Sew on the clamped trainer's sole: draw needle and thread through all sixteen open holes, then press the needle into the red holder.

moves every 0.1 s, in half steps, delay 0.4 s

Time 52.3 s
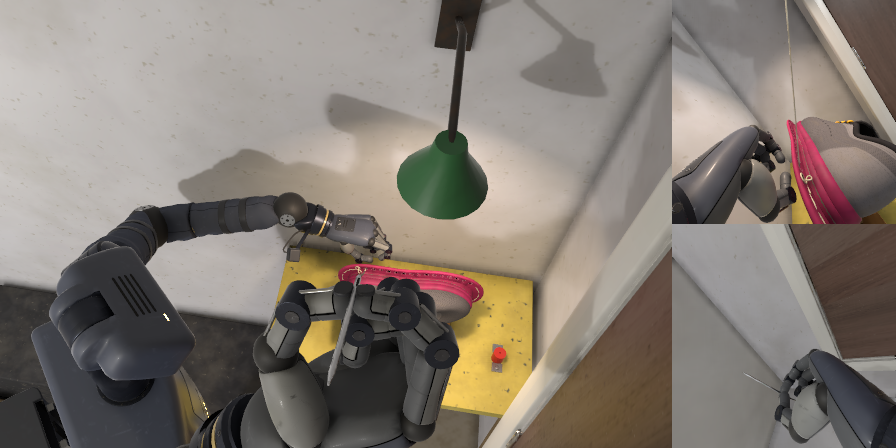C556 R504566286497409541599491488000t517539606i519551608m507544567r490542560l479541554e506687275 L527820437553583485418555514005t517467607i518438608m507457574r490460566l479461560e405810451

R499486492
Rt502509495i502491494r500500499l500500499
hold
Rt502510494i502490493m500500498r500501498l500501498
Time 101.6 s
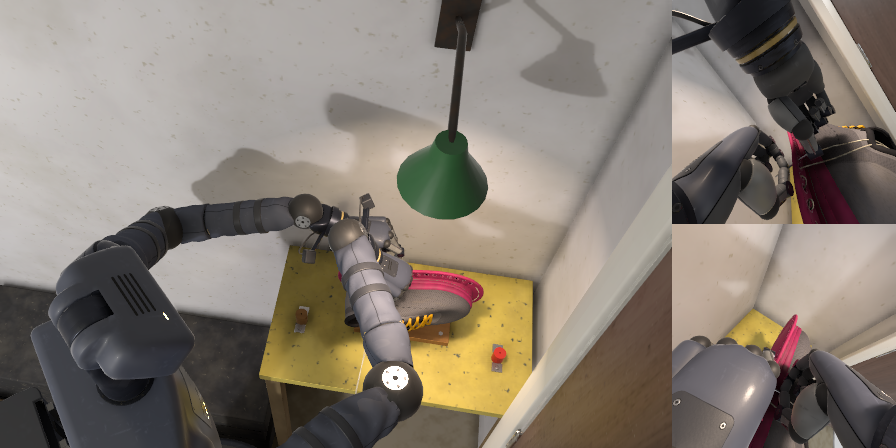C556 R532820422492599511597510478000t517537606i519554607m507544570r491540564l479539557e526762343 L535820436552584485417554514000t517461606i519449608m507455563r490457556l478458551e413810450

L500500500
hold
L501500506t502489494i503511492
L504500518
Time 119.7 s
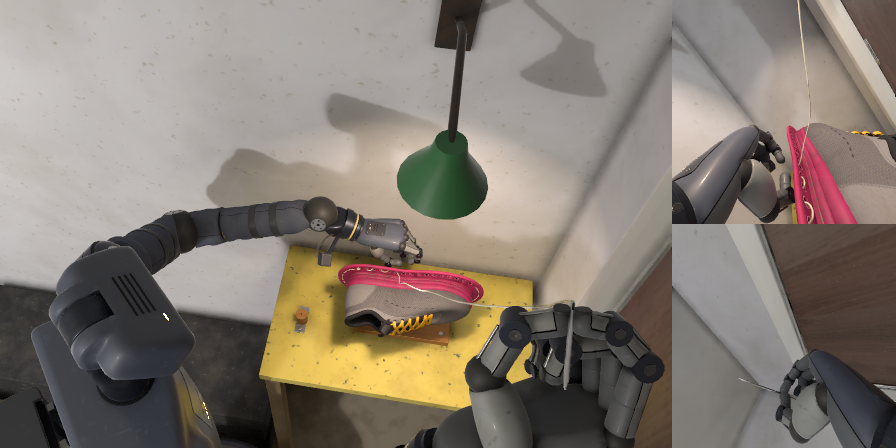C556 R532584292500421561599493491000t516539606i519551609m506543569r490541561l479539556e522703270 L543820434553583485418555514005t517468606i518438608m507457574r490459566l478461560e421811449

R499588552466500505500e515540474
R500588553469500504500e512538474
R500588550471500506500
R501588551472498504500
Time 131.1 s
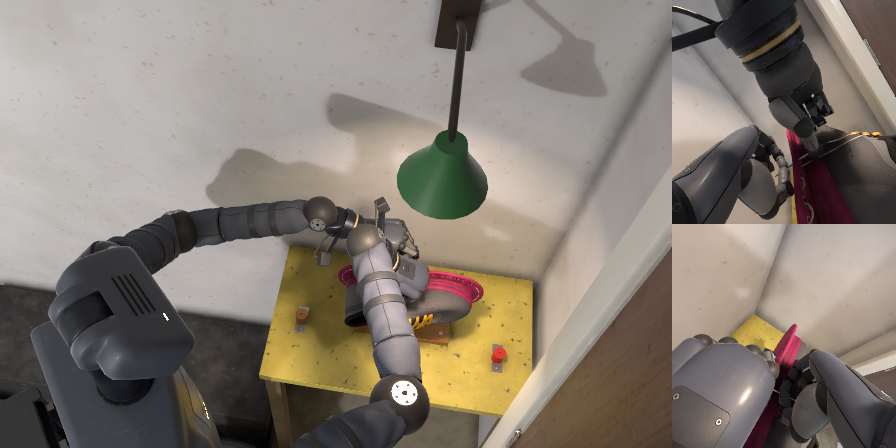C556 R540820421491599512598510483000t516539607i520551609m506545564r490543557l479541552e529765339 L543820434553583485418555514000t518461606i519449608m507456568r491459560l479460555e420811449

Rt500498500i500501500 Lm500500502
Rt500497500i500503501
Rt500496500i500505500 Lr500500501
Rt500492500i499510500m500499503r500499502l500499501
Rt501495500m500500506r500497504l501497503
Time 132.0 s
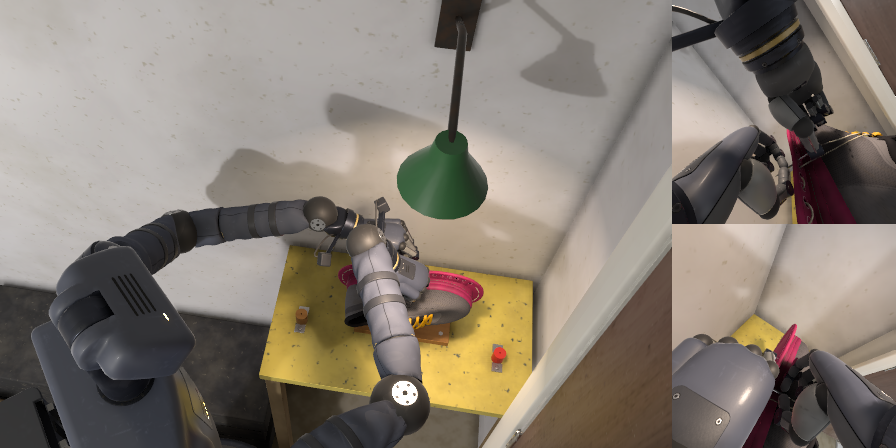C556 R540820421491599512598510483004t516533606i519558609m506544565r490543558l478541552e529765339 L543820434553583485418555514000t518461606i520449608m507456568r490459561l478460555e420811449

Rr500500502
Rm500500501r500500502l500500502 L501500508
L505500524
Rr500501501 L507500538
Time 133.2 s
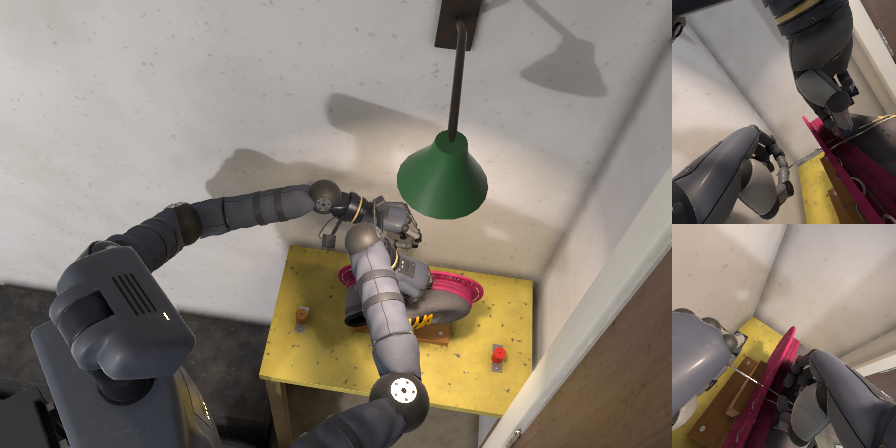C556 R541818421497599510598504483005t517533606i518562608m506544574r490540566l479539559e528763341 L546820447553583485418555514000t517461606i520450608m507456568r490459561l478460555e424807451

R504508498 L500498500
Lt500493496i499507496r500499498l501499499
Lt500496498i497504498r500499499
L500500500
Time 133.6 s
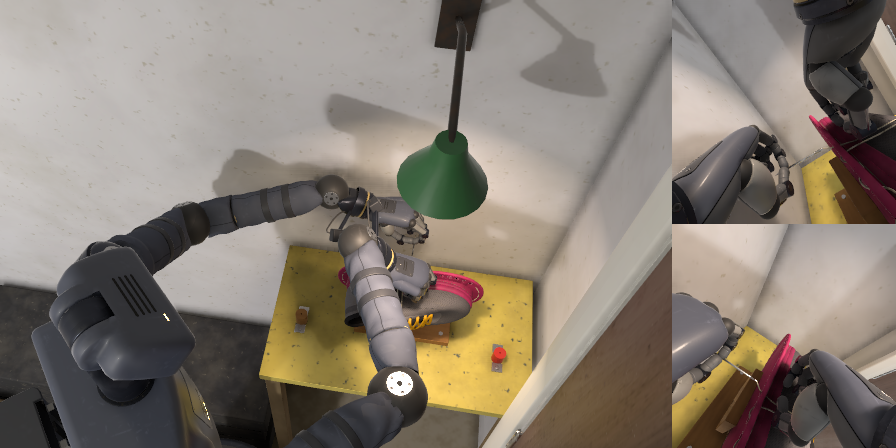C556 R544819421505599509599496483005t517533606i518562608m506544574r490540566l479539559e528763341 L549819448553583485418555514000t518461606i521450608m507456568r490459561l478460555e427806451

Lt502496498i499504497m500500501r500501501l500501501
hold
hold
hold
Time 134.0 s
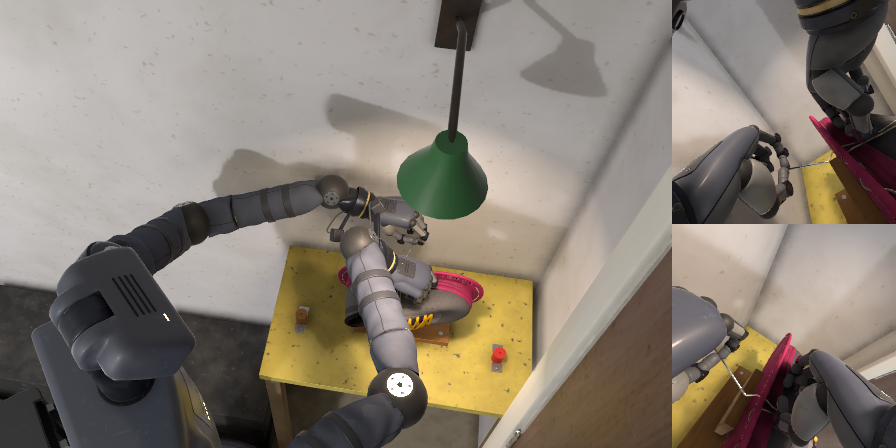C556 R544820421505599509598496483005t517533606i518562608m506544574r490540566l479539559e528763341 L549819448553583485418555514000t516461606i521450608m507456568r490458560l479459554e427806451

hold
hold
hold
hold
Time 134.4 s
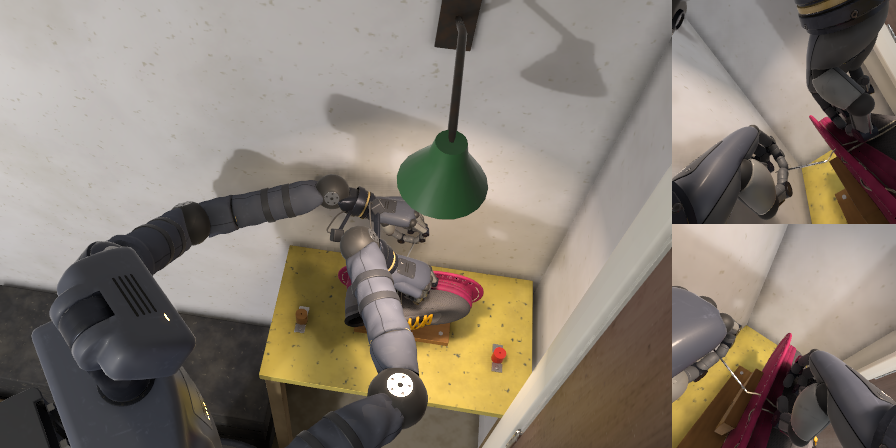C556 R544820421505599509599496483005t517533606i518562608m506544574r490540566l479539559e528763341 L549819448553583485418555514000t516461606i519450608m507457568r490459561l478460555e427806451

hold
hold
L502498497499496502500
L505498496496492502500
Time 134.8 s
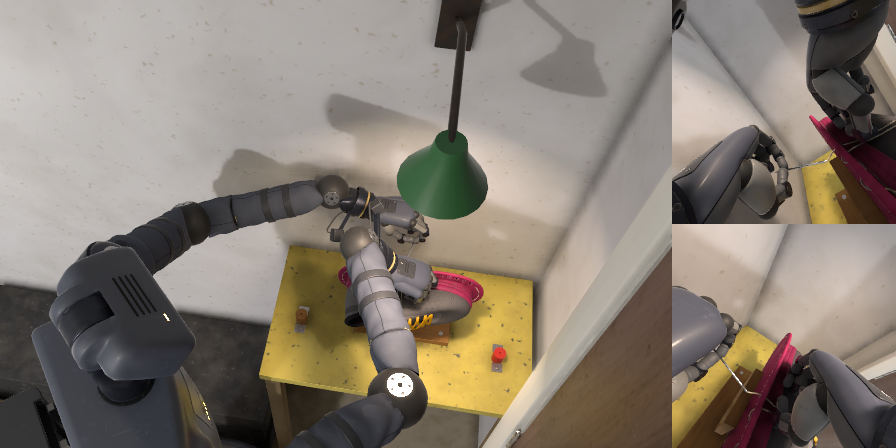C556 R544820421505599509599496483005t517533606i518562608m506544574r490540566l479539559e528763341 L549819448553583485418555514000t516461606i519450608m507457568r490459561l478460555e427806451

L506496495494490501500
L505496494494488501500
L505496494496488502500
L505498496497490500500
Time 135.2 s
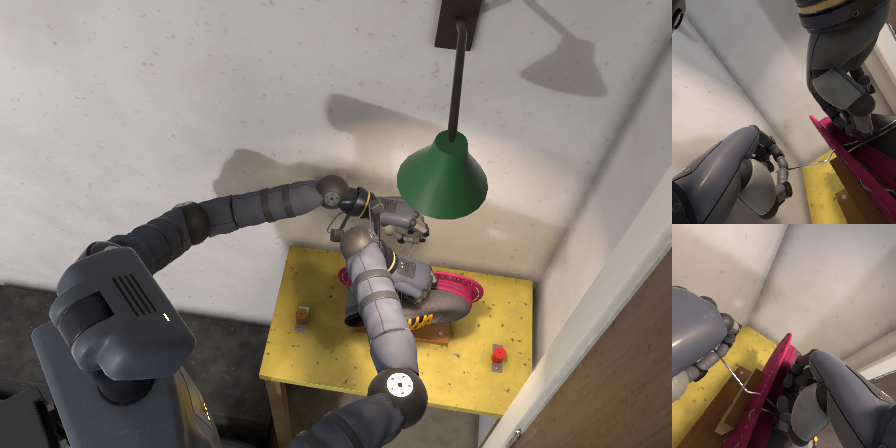C556 R544820421505599509599496483005t517533606i518562608m506544574r490540566l479539559e528763341 L550819448553584485417554511000t516461606i519450608m507457568r490459561l478460555e427806451

L505498496496490499500
L505498494494490501500
L502496491
L498498489500498500500
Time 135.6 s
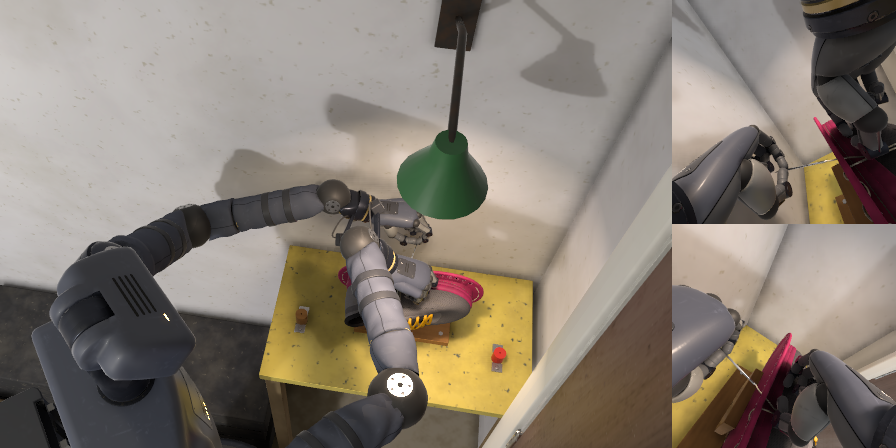C556 R544820421505599509599496483005t517533606i518562608m506544574r490540566l479539559e528763341 L551818447553584487416554503000t516461606i519450608m507457568r490459561l478460555e428808449

L496500489
L496502489
L495502494503506500500
L494502495506512499500
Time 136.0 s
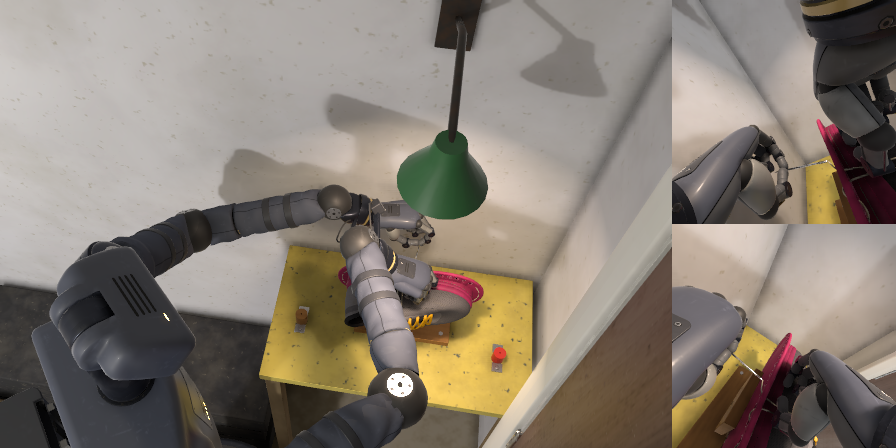C556 R544820421505599509599496483005t517533606i518562608m506544574r490540566l479539559e528763341 L551817445554583487416554497000t516461606i519450608m507457568r490459561l478460555e428809448

L492502497506514499500
L491504496506514499500e492482517
L491504496506514499500
L492502497506514499500
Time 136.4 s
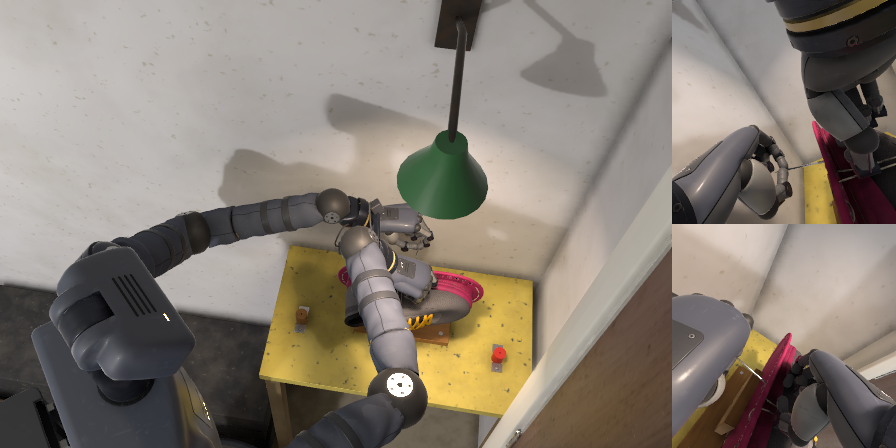C556 R544820421505599509599496483005t517533606i518562608m506544574r490540566l479539559e528763341 L550818443554583487416554500000t516461606i519450608m507457568r490459561l478460555e427809449

L495502496
hold
hold
hold
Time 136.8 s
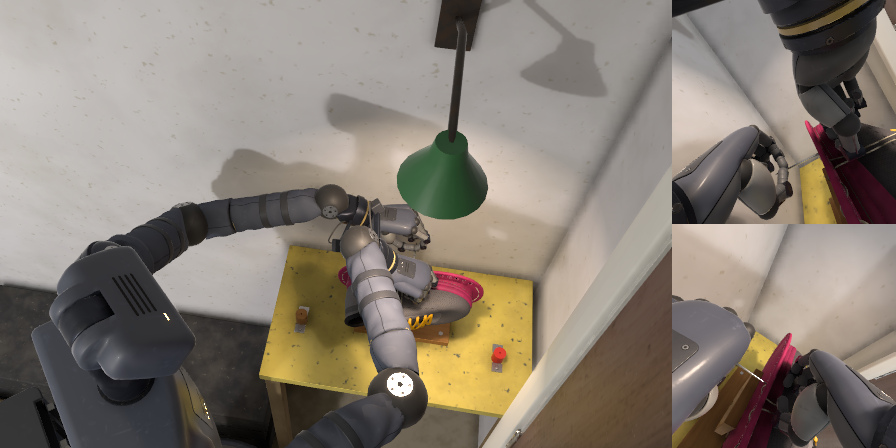C556 R544820421505599509599496483005t517533606i518562608m506544574r490540566l479539559e528763341 L549818443553584485417554511000t516461606i519450608m507456568r490459561l478460555e426806451

hold
hold
hold
hold
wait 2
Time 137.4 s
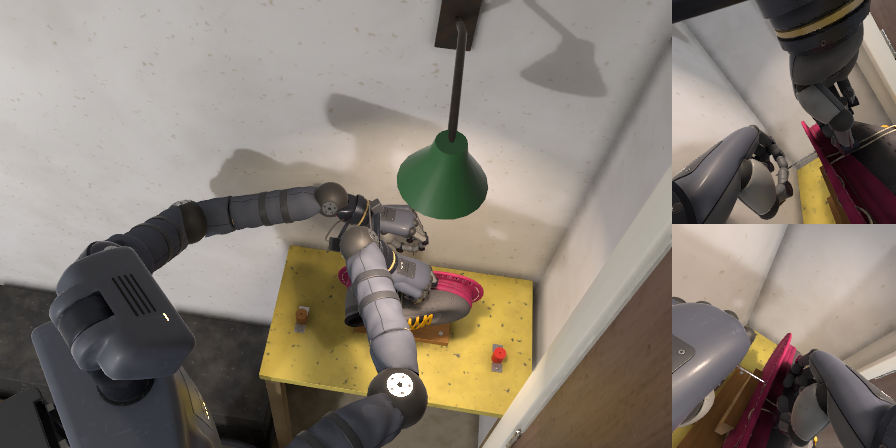C556 R544820421505599509599496483005t517533606i518562608m506544574r490540566l479539559e528763341 L548819442552584485417554513000t517461606i519449608m507456568r490459561l478460555e425806452

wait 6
L499500492500502500500
L498500483
L496500472
L495500464
L495500466
L497500478
L498500489
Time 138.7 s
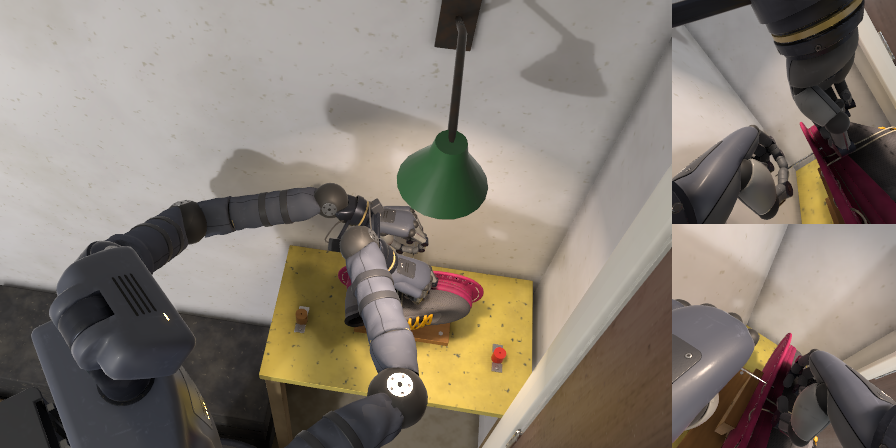C556 R544820421505599509599496483005t517533606i518562608m506544574r490540566l479539559e528763341 L548819440552584484417554514000t517461606i519449608m507456568r490459561l478460555e425806451

L499500494
hold
hold
hold
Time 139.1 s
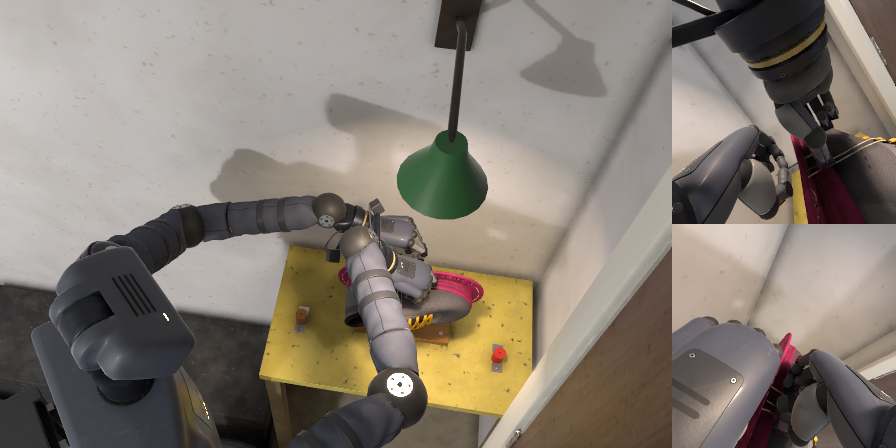C556 R544820421505599509599496483005t517533606i518562608m506544574r490540566l479539559e528763341 L547818434552584484417554514000t517461606i519449608m507456568r490459561l478460555e425808450

hold
hold
R500500500t500505500i500495500
hold
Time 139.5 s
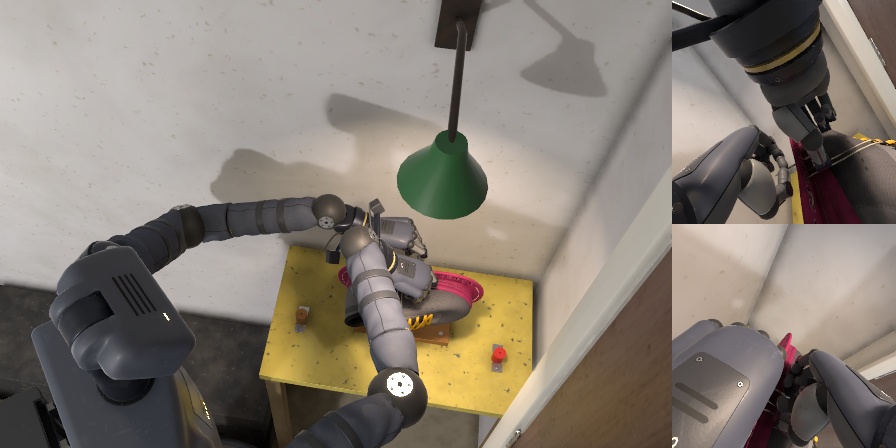C556 R544820421505599509599496483005t517533606i518562608m506544574r490540566l479539559e528763341 L547818434552584484417554514000t517461606i519449608m507456568r490459561l478460555e425808450

Ri501495500
R498500499i501495500
Ri501495500
Rt500501500i500495500
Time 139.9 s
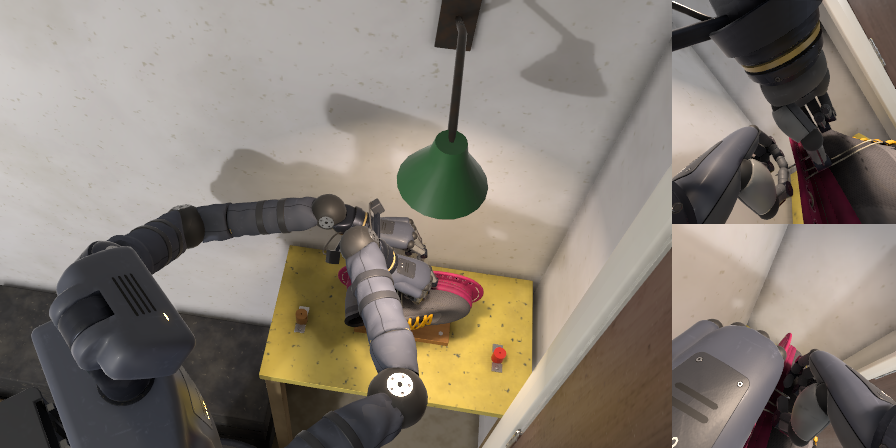C556 R544820421505599509598496483002t517535606i518560608m506544574r490540566l479539559e528763341 L547818434552584484417554514000t517461606i519449608m507456568r490459561l478460555e425808450

Rt500502500i500495499
R500500500t500504500i500495499
Rt500500499i500499499
Rt501503498i501497498m500500499r500500499
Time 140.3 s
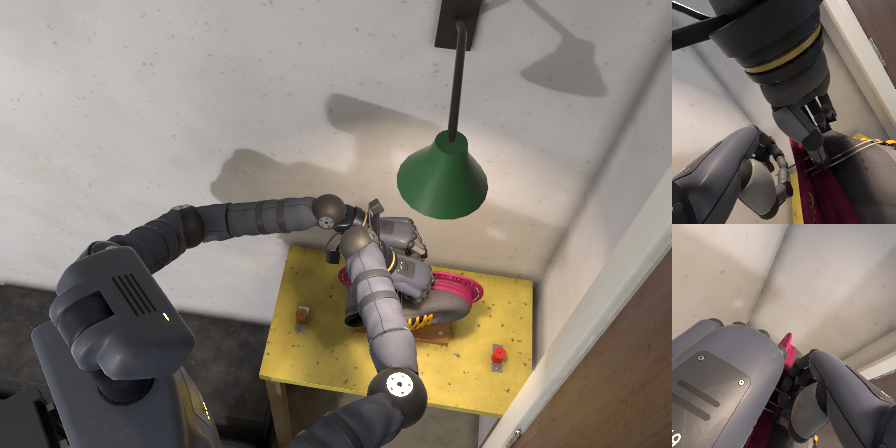C556 R544820421505599509599496483000t517538606i519554608m506544574r490540566l479539559e528763341 L547818434552584484417554514000t517461606i519449608m507456568r490459561l478460555e425808450

Rt501505497i501495497m500500497r500500497l500501498 Lt502497499i500503498m500500501r500500501
Lt501499499i500501499m500500501
Rm500500497l500501498 Lt500501500i500499500m500500499r500500499
Rr500501498 Lt500503500i500498500m500500499r500500499
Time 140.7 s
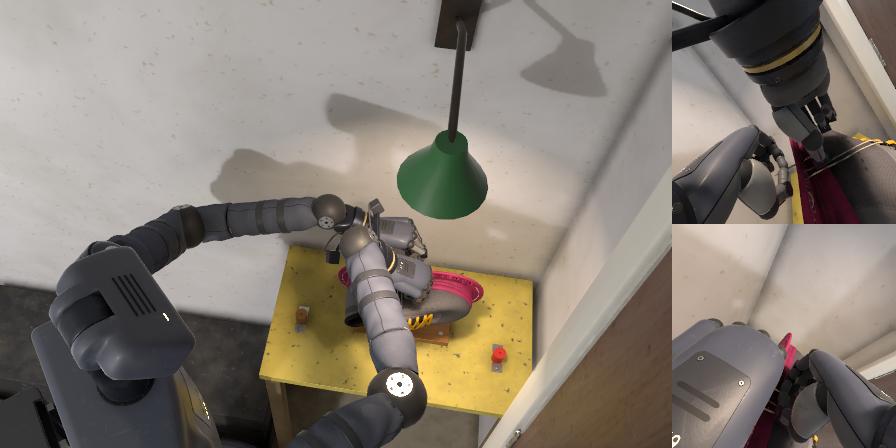C556 R544820421505599509598496483000t517538607i519552608m506544574r490540566l479539559e528763341 L547818434552584484417554514000t517461606i519449608m507456568r490459561l478460555e425808450

Rl501500499 Lt500504500i500497500
Rm500500499 Lt500505500i499496500
Lt500506500i498490500m500500502r500500502l500500502
Lt501503500i499492500m500501503r500501503l500501502
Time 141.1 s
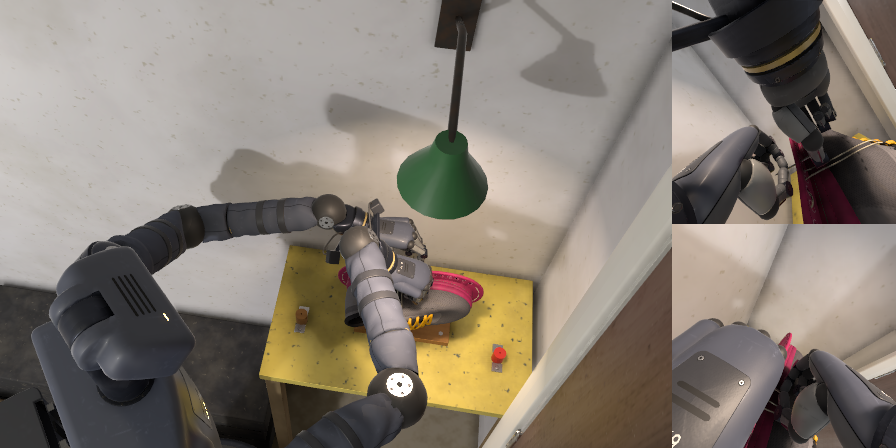C556 R544820421505599509599496483000t518539606i519551608m507544571r490540563l478540557e528763341 L547818434552584484417554514000t517461606i519448608m507456569r490459561l478460555e425808450

Lm500501503l501501503
Li500499500m499500502r500500502l501500502
Lm499499503r500500502
L500500500m500500502r500500502l500500501
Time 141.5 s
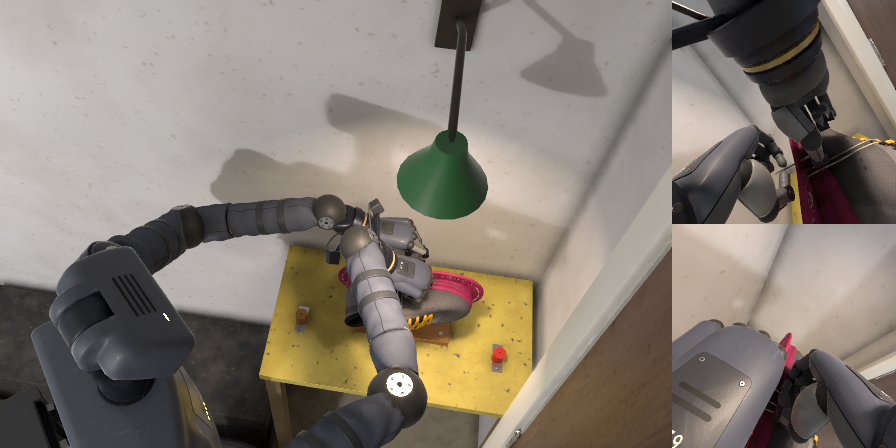C556 R544820421505599509599496483000t518539606i519551608m507544570r490541562l479540556e528763341 L547819434552584484417554514004t517468606i518441608m507457569r490459562l478461556e425808450

R499500494 Lm500499502r500500502l500500501
R496500479
R494500461
R491500436
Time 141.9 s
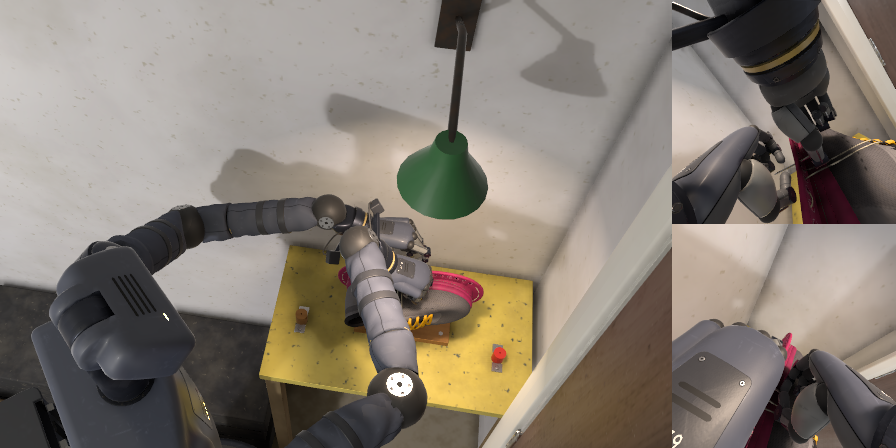C556 R544820421505599509599496483000t518539606i519551608m507544570r490541562l479540556e528763341 L547819434552584484417554514005t518468606i518438608m506457573r490460565l479461559e425808450

R489496419
R489480422504500501500t500506497i501494496m500500499r499500499l500500499
R489460434512498501500t500504498i501496497e533480432 L501498498
R494432455519498502500t500505498i501495497e528470436 L507490498
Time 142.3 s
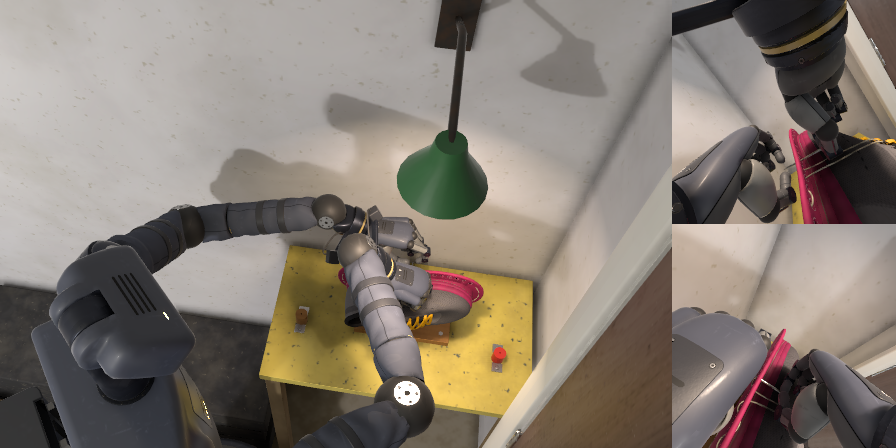C556 R542820413506599509599496483000t518539606i519551608m507544570r490541562l479540556e532763334 L547819434552584484417554514005t518468606i518438608m506456574r490460566l479461560e425808450

R500408470523498502500t500506497i501494496e523466440 L514486495501498498500
R504398478526498502500e520464440 L518496496
R503396480529498502500t501507496i502493495m500500499r500501499l500500499e514460445 L516510495
R502396481529498502500 L510508497
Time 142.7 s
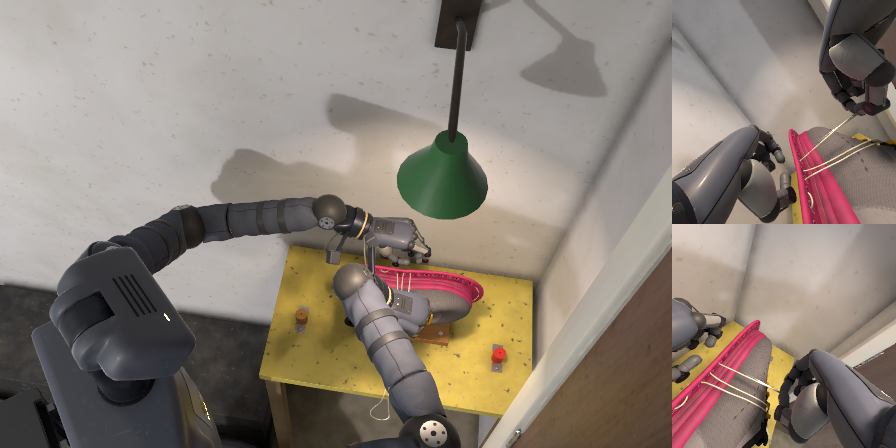C556 R540811399505598518599498484000t518539606i519551608m507544569r490541561l479540555e540760319 L548818434552584484417554514005t518468606i518438608m506456574r490460566l479461560e425808450

R502396484529498502500t501508496i502492495m500500498r500501498l500501498 L503504500
R502396484529498502500
R502396481529498502500t501509495i502491494m500500498e503472452
R501398476529498502500t501510494i502490493m500501498r500501499l501500499e503472447
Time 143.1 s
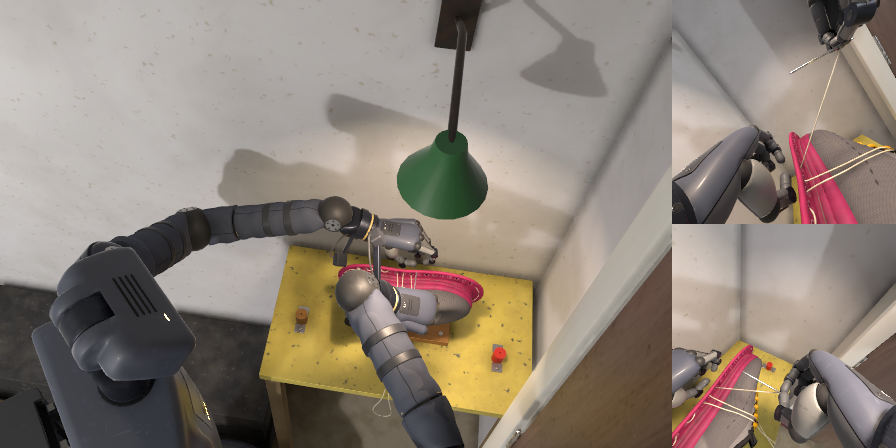C556 R541789395504592538599502485000t518539606i519551608m507544568r490541560l478540555e543752306 L551819433553584485417555514005t518468606i518438608m506456574r490460566l479461560e428809449

R500398473529498502500e500476450
R501402466528498499500t501512493i502489492m500501498r500501498l500500499e498480446
R498402459528500499500e497482445
R496406452527500498500e495484441
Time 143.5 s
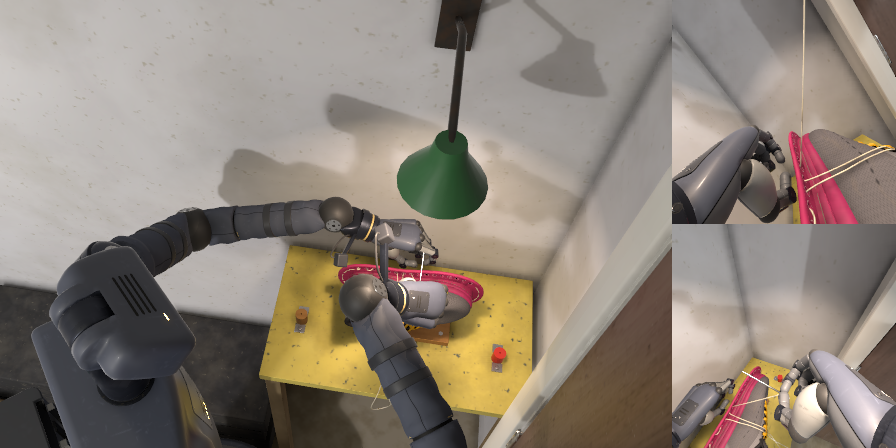C556 R541766392502582557599506488000t518539606i519551608m507544566r490542559l478541553e544746296 L551818433553583485417555513005t518468606i518438608m506456574r490460566l479461560e428808449

R495408446525500496500i502488492m500500499r500500499l500501499e492484441
R497410445526500495500e489488444
R494412445526500495500e488490446
R494412445525498496500e486490442
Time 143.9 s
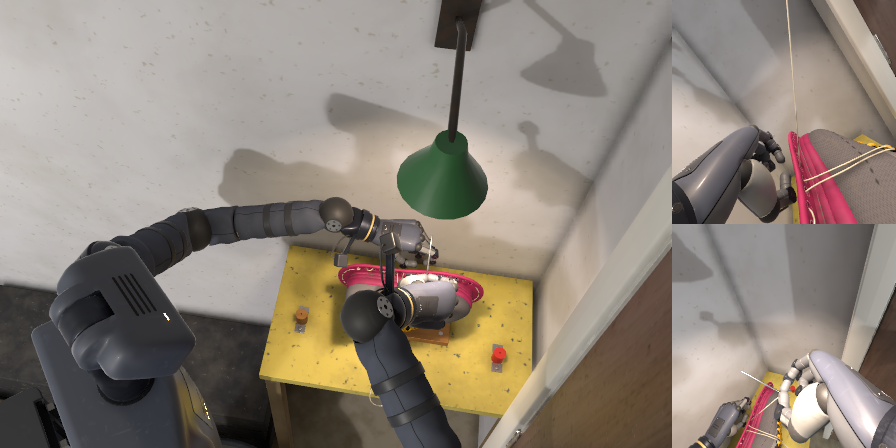C556 R541744384502568573599508490000t518539606i520551608m507545564r490543557l478541552e543742284 L551819433553584485417555513005t518468606i518438608m506456574r490460566l479461560e428808449

R495410446525498496500
R497410445526500495500
R495412444526500495500
R495412444526500495500
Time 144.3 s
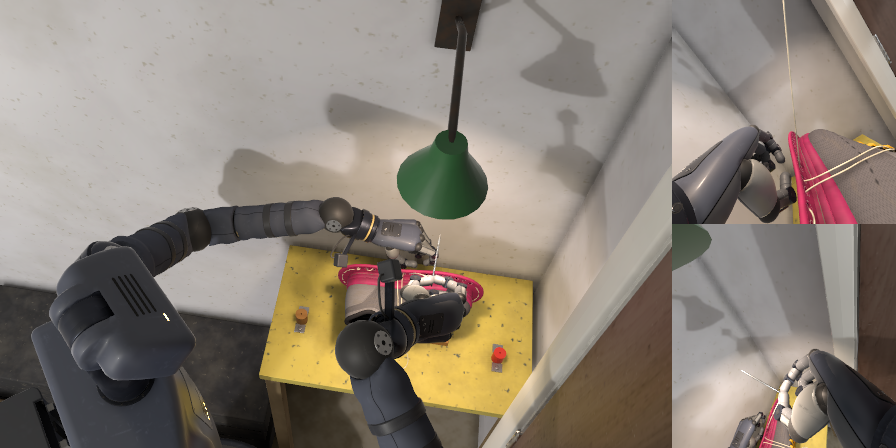C556 R540721371504550586599506492000t518539607i519551608m507545563r490543556l478542551e541740271 L551819433553584485417555513005t518468606i518438608m506456574r490460566l479461560e428808449

R495412446525500496500
R495412446525500496500
R495412446526500495500e484490471
R495412446526500495500e484490471
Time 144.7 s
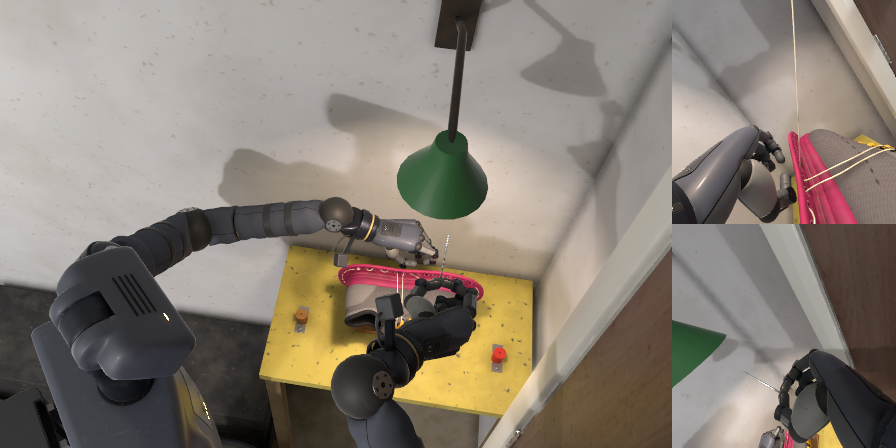C556 R539704361506534594600504493000t518539607i519551608m507545563r490543556l478542551e538738262 L551819433553584485417555514005t518468606i518438608m506456574r490460566l479461560e428808449

R495412446525500496500
R495412446525500496500
R494412448526500495500
R496412449528500496500
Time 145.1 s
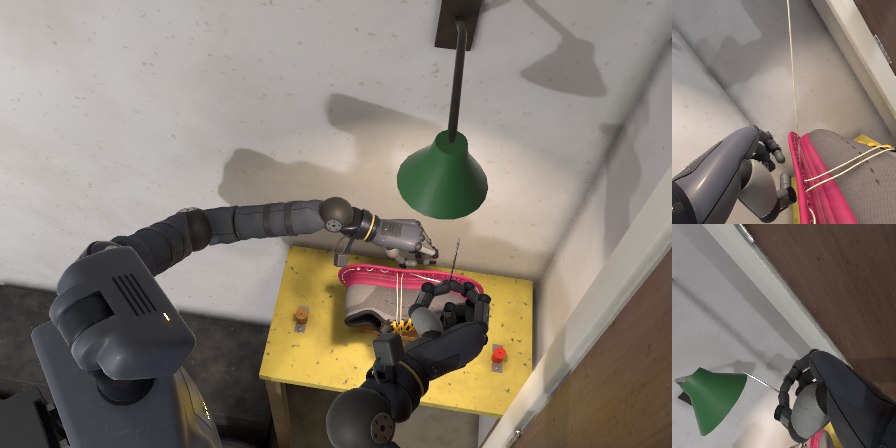C556 R538684349506516599600502493000t518539607i519551608m507545563r490543556l478542551e534736256 L551819433553584485417555514005t518468606i518438608m506456574r490460566l479461560e428808449

R497412448528500496500
R495412446526500495500
R494412448526500495500e491476498
R496412449526500495500
